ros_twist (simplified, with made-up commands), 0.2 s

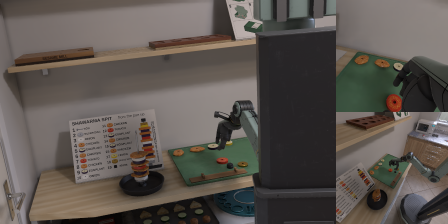R 528 223 990, -1 36 -93, 100 9 2, 38, tips 19 17 138, 20 95 140, 8 53 90, -13 48 79. Base. Camera -1034 226 1617, 95 13 -28, 11 -99 -9

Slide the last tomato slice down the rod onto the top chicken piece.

twist: {linear: {x: 0.121, y: -0.090, z: -0.133}, angular: {x: 0.00, y: 0.00, z: 0.00}}
gripper: {position: 0.038}
thumb: {thumb_x: 0.000, thumb_y: 0.000, thumb_z: 0.000}
index: {index_x: 0.000, index_y: 0.000, index_z: 0.000}
middle: {middle_x: 0.000, middle_y: 0.000, middle_z: 0.000}
ring: {ring_x: 0.000, ring_y: 0.000, ring_z: 0.000}
cmd_vel: {linear: {x: 0.000, y: 0.000}, angular: {z: 0.00}}
